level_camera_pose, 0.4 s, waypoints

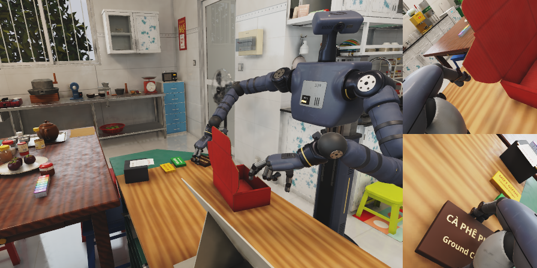R -3 544 1290, 0 100 0, -76 0 -65, 81, tips 15 0 125, 23 96 126, 6 96 125, -10 41 57, -22 40 52. L 208 388 720, -26 94 20, 91 31 -27, 96, tips 15 12 123, 24 -106 124, 6 -107 125, -10 -40 66, -21 -39 60. Base. Camera 1299, -1 29 96, 100 3 0
R499636573500600500424500435081t500500500i500500500m500500500r500500500l500500500 L552597430474594520591531473096t500500500i500500500m500500500r500500500l500500500 B500500500

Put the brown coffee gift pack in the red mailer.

R501624571500600500424500435066t500509501i500495501m500495500r499501499l500501499 L552597430474595520591531472096i500499500m501499500r500500499l500500498
